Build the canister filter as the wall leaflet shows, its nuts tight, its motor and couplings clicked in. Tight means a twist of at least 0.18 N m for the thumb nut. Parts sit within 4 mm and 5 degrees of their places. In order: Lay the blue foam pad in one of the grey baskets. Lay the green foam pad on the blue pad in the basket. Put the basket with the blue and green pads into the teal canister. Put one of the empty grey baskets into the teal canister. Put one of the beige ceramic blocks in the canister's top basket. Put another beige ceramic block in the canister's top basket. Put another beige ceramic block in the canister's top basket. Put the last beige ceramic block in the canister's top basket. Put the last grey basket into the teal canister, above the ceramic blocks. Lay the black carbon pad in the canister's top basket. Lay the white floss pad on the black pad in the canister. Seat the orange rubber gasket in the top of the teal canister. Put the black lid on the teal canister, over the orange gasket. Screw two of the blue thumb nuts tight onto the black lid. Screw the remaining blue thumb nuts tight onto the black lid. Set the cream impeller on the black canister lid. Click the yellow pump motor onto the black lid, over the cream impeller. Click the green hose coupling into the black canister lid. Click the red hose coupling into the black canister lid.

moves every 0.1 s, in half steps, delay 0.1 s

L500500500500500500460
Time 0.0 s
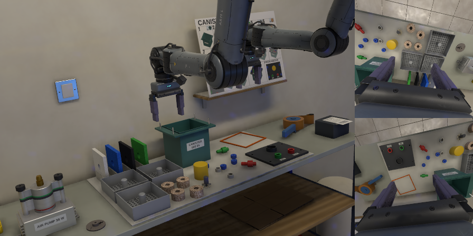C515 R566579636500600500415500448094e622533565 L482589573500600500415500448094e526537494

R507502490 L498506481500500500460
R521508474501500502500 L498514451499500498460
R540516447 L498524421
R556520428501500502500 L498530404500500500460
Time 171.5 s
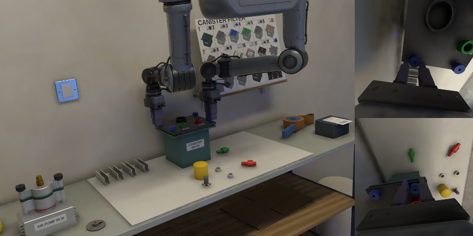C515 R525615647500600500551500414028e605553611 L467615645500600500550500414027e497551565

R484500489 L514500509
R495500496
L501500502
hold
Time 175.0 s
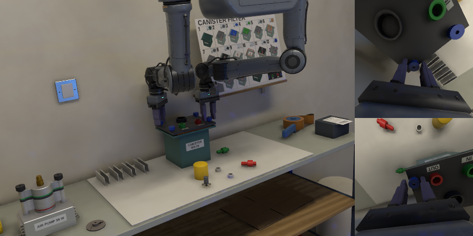C515 R523615646500600500408500461035e606553611 L469615647500600500463500407034e496552562

hold
hold
hold
hold
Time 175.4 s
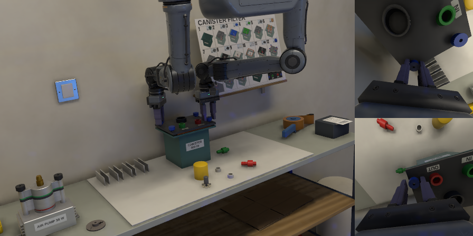C515 R523615646500600500408500461035e606553611 L469615647500600500473500404024e496552562

L500500500500506500500
L500500500500528500500
L500500500500556500500
L500500500500584500500
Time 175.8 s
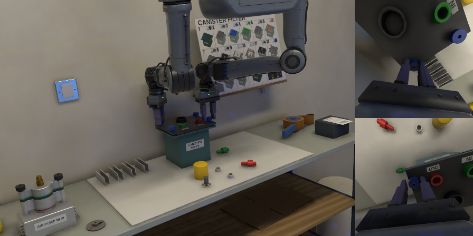C515 R523615646500600500408500461035e606553611 L469615647500600500455500411025e496552562

L500500500500598500500
L500500500500590500500
L500500500500570500500
L500500500500542500500
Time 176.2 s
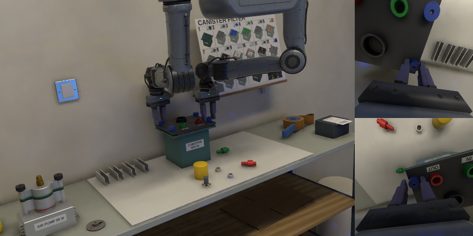C515 R523615646500600500408500461035e606553611 L469615647500600500413500450025e496552561

hold
L500500500500504500500
hold
L500500500500502500510
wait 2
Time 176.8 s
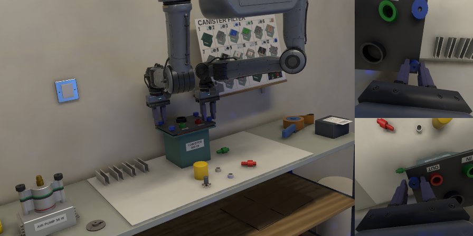C515 R523615646500600500408500461035e606553611 L469615647500600500408500461024e495552560

hold
hold
hold
R500478500 L500478497
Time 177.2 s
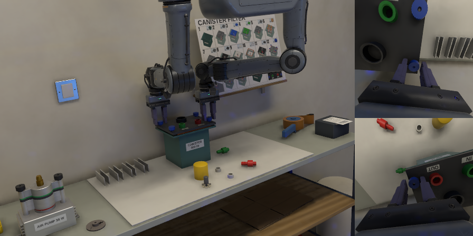C515 R523615646500600500408500461035e606553611 L469615647500600500408500461034e495552560

R504460499 L501456494500500500506
R519462498500498500500 L508458481498506501500
R540474497500496500500 L520472460498512501500
R571490491498494501500 L533488432498518504500
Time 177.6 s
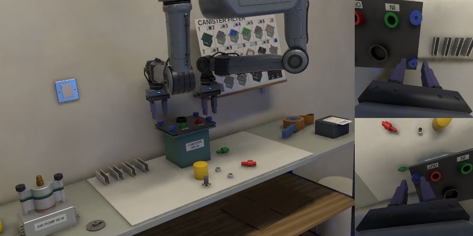C515 R526608646500600500408500460035e609553612 L470607644499600500407499464040e496552558

R596500490498490501500 L542500413498524504500
R607500489498490501500 L546510402498526504500
R607496491501490502500 L547514404500528503500
R608494490502490499500 L547522406500530503500
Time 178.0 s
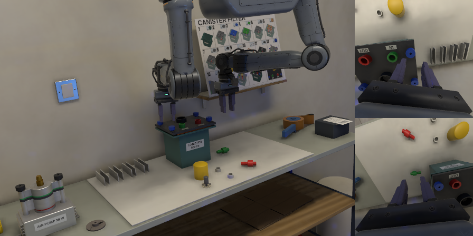C515 R550607643498600499412498453035e629548598 L481608622496600500401496485040e499551533

R606492490502490496500 L549532410498530501500
R587492492 L551544416499530498500
R566494495502496499500 L550552421500532497500
R535496496 L551558426499530496500
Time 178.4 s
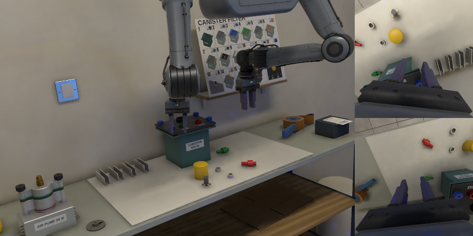C515 R568605642500600500414499449035e639542588 L491616605496600500400496506040e498547517

R509500498 L551564428498530497500
R500500503 L551566431499530496500
L548568431499530496500
L551568431500530497500
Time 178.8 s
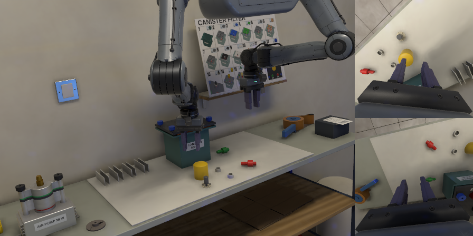C515 R571605641500600500415500448035e641540584 L504632586499600500405499532040e486540506

L546566435500528497500
L534560449499520498500
L521548469499512498500
L510526487502506499500
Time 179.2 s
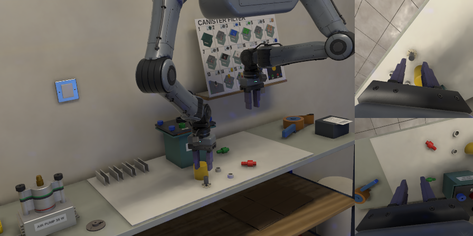C515 R571605641500600500415500448035e641540585 L511644576499600500411500546040e480539507

L503508498
hold
hold
hold
hold
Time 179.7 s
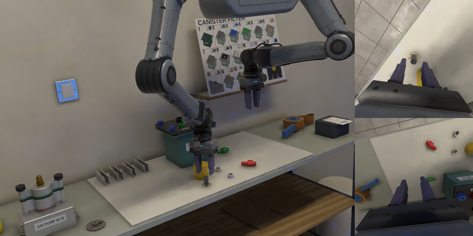C515 R571605641500600500415500448035e641540585 L512646575500600500412500548040e480540507

L500514500
L499530498
L499538498
L499536498
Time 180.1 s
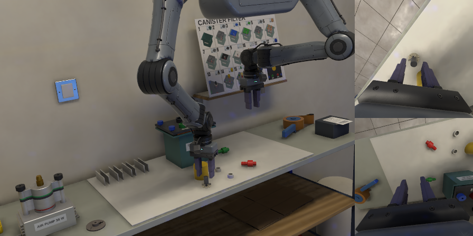C515 R571605641500600500415500448035e641540585 L511652575500600500412500547040e481541510

L500522500
hold
hold
L500500500498500501469
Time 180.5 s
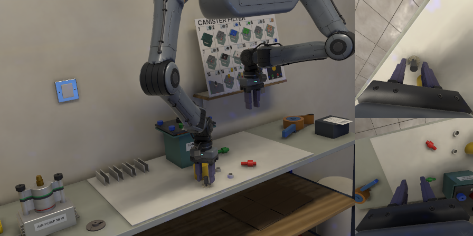C515 R571605641500600500415500448035e641540585 L511655575500600501412500547040e482542511

hold
hold
hold
hold
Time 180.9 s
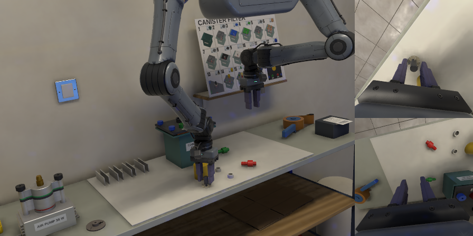C515 R571605641500600500415500448035e641540585 L511655575499600500412500547020e482542511

hold
hold
hold
L498482501
L499460506500502500500
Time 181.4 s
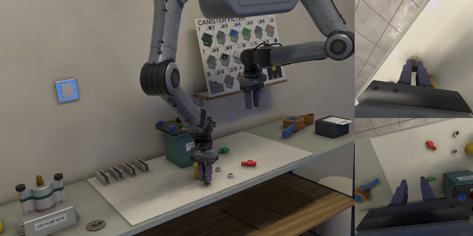C515 R571605641500600500415500448035e641540585 L511653575499600500412500547016e482542511

L495436519500506500500
L494416538498508501500
L488412557498510504500
L487420568500514503500
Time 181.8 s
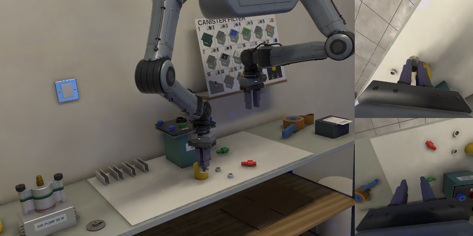C515 R571605641500600500415500448035e641540585 L510636582498600499415499553016e479540509

L485426579500516503500
L483430583501516504500
L483432586501516504500
L482434585500516503500
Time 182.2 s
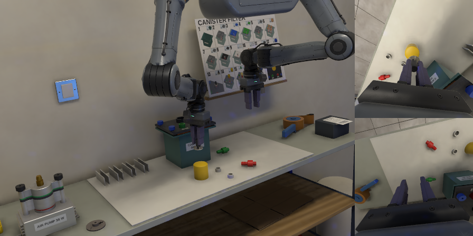C515 R571605641500600500415500448035e641540585 L507622598496600500421497562016e483543513

L483436586501516502500
L482438589501516502500
L478446593501516502500
L476458597500518500500
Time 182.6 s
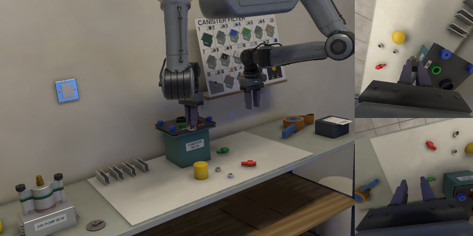C515 R571605641500600500415500448035e641540585 L502607620495600501431495572016e497551530

L473474599499520498500
R500500500 L471486603498520497500
L471498600499518496500
L472506589499516496500
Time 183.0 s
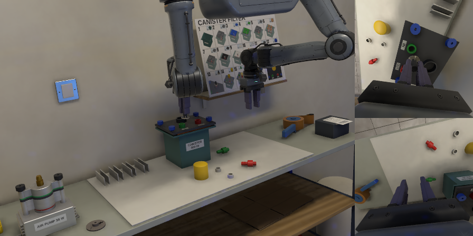C515 R571605641500600500415500448035e641540585 L496603640497600500441498581016e501553548

L479510561500512497500
L488508537502508499500
L495506514
L498502504500500500500
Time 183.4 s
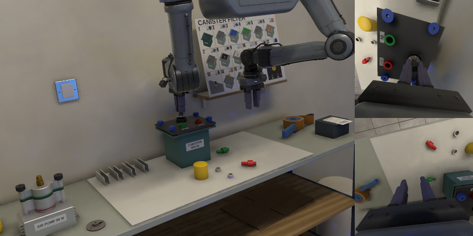C515 R571605641500600500415500448035e641540585 L493605652499600500448499585016e500552563

hold
hold
hold
L500502500
L500506500
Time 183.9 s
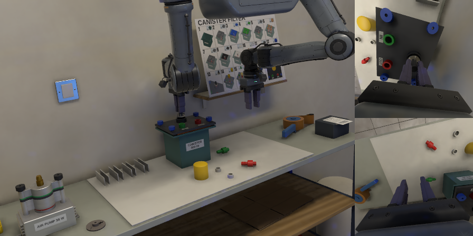C515 R571605641500600500415500448035e641540585 L492605652499600500448499585016e500551564

L500508500
L500510500
L500510500
L500510500
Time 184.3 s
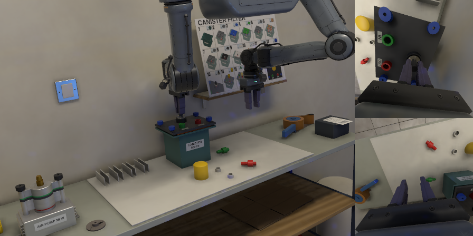C515 R571605641500600500415500448035e641540585 L492607652499600500448499585016e499551563

L500512500
L500512500
L500510500
L500510500
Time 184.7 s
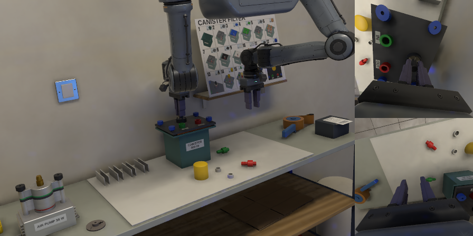C515 R571605641500600500415500448035e641540585 L492610653499600500448499585016e498551563

L500510500
L500506500500500500518
L500502500
hold
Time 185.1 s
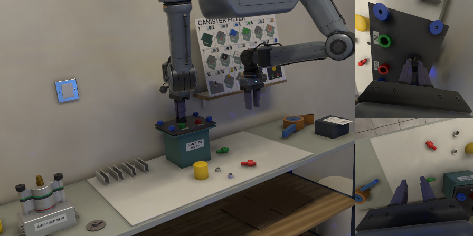C515 R571605641500600500415500448035e641540585 L492611652499600500448499585016e497551563

hold
hold
hold
hold
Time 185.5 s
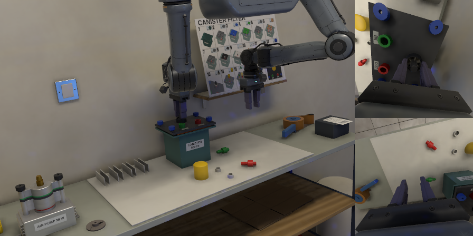C515 R571605641500600500415500448035e641540585 L492611652499600500448499585034e497551563

hold
L500486500
L500470497500500500540
L505462484501500502540
L510462467503500500540
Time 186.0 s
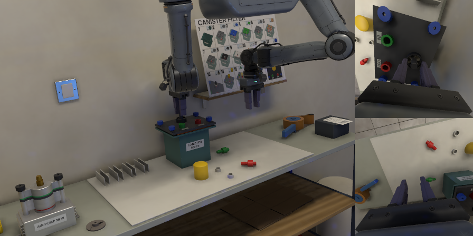C515 R571605641500600500415500448035e641540585 L493607652499600501448499585034e499552563

L517478444506500501540
L524498423507500502535
L528512405505500504500
L530518401506500501500
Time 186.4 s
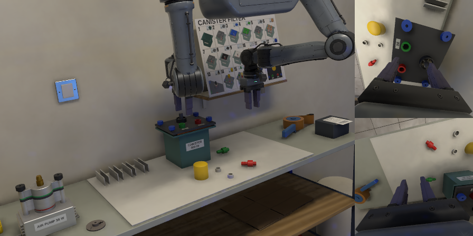C515 R571605641500600500415500448035e641540585 L498604635497600506448494585075e501553543

L529524400
L527532401
L525546408498502497500
L521560416
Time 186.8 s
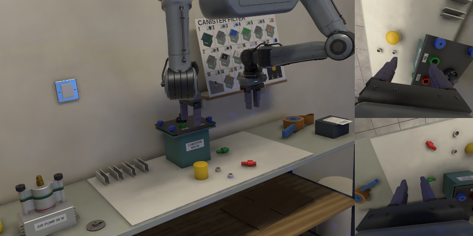C515 R571605641500600500415500448035e641540584 L504611613498600507448493585082e494548522

L518574425495500496500
L511584436493498498500
L512590450493500498500
L508590461493500498500
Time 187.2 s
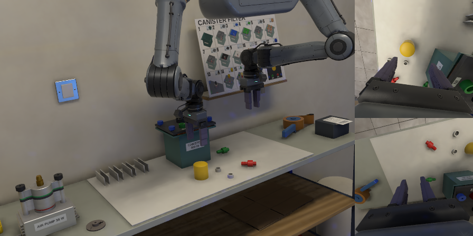C515 R571605641500600500415500448035e641540585 L507630599500600502448498585082e482545517

L506570475
L503546488497500500500
L499522496
hold
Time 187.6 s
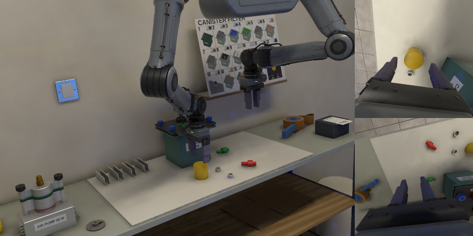C515 R571605641500600500415500448035e641540585 L508641595500600500448500585082e481545519

hold
hold
L500500500
L500506500
L500516500
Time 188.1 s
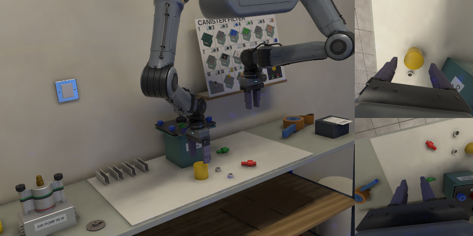C515 R571605641500600500415500448035e641540585 L508641595500600500448500585082e481545519

L500530500
L501548502
L500550500
L500540500
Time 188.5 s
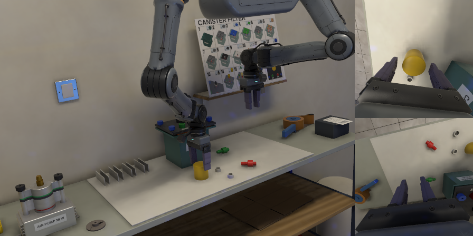C515 R571605641500600500415500448035e641540585 L508649595500600499448501585082e481547523

L500524500
L501510502
hold
hold
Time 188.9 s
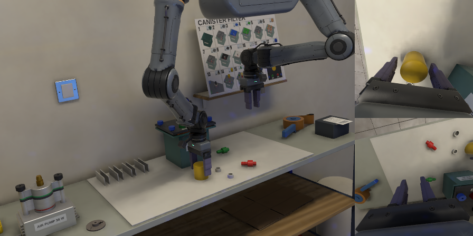C515 R571605641500600500415500448035e641540585 L508654595500600500448500585082e481548526

L499500498501500502463
hold
L500500500500500500500
hold
hold
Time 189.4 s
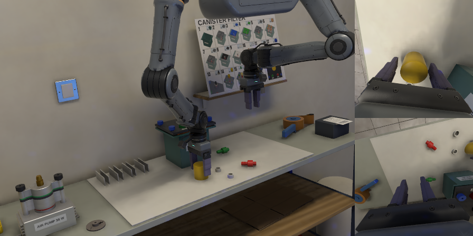C515 R571605641500600500415500448035e641540585 L508654595500600500448500585072e481548526

hold
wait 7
L500500497
hold
hold
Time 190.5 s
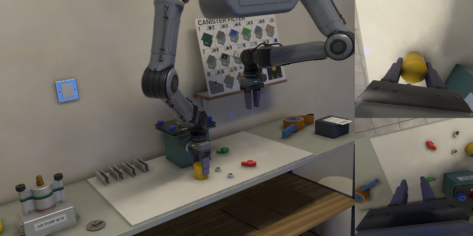C515 R571605641500600500415500448035e641540585 L508654595500600500448500585057e481548526

hold
L500478500
L499454506
L498426517
L499404528500500503500
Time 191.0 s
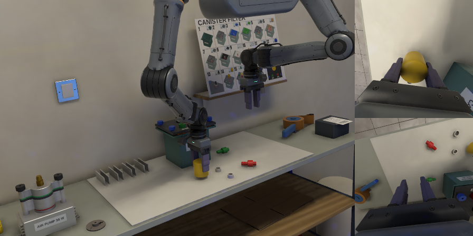C515 R571605641500600500415500448035e641540585 L508647596500600500448500585057e481546522

L496398538499498506500
L496400544
L496400548500500503500
L496404551500500503500
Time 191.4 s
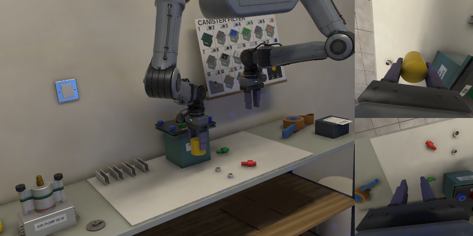C515 R571605641500600500415500448035e641540585 L507624604497600500447499585057e488547521

L489412561
L482420572501500502500
L476434584
L471448590503500500500
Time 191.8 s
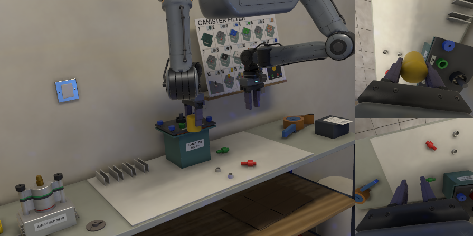C515 R571605641500600500415500448035e641540585 L505607616496600500447498585057e499550527

L467458596502500499500
L466470597500500497500
L467482598500500497500
L468494590499502496500
